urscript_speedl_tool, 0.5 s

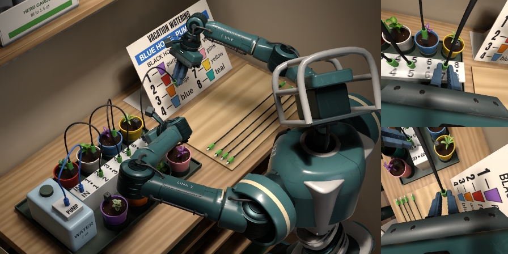R -36 1294 1579, -31 92 -24, -64 -1 77, 14. L -128 1366 1380, -50 67 54, 73 -1 68, 14. Base. Camera 1488, 0 69 72, 100 -1 0

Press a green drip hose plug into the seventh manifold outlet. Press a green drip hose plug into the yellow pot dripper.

speedl(in_tool([0.000, 0.000, 0.000, 0.00, 0.00, 0.00]), a=5) # right
rq_move(255) # right
speedl(in_tool([-0.034, 0.000, 0.026, 0.01, 0.00, -0.02]), a=5) # left
rq_move(255) # left
set_base([0.000, 0.000, 0.000])
